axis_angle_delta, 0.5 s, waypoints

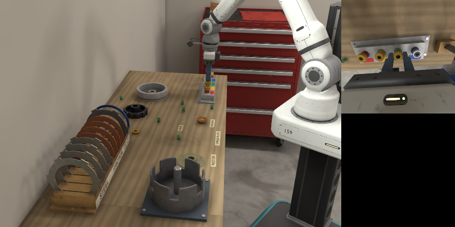R 26 -495 67, 0 -1 -100, -85 -53 0, 24. Base. Camera 1360 407 666, -69 -58 -44, -64 76 0

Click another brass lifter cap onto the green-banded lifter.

position: 0.0 0.0 -0.5; rotation: -0.95 -0.30 -0.05 0.1; gripper: 0.0
